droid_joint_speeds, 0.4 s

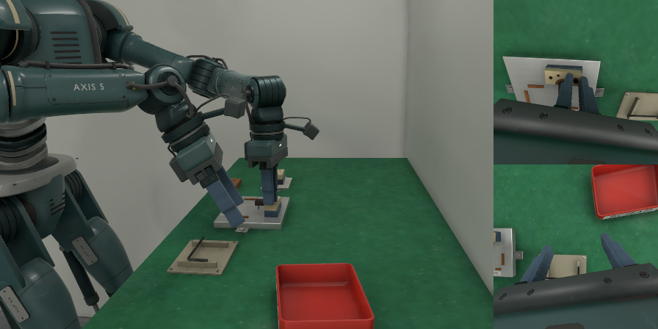R joints 58 62 -70 113 55 -64 -139, 499 -263 107, 47 10 -88, 21 -98 0, 80. L joints 68 -1 -78 58 -116 88 46, 521 -37 53, 1 0 -100, -18 -98 0, 12. Torso joints 416. Base. Camera 654 -930 336, -19 95 -23, 98 19 -4

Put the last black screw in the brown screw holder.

[0.00, 0.00, 0.00, 0.00, 0.00, 0.00, 0.00, 0.27, 0.11, 0.01, -0.20, 0.00, 0.19, -0.10, -1.95, 0.89, 0.000, 0.000, 0.000, 0.000]
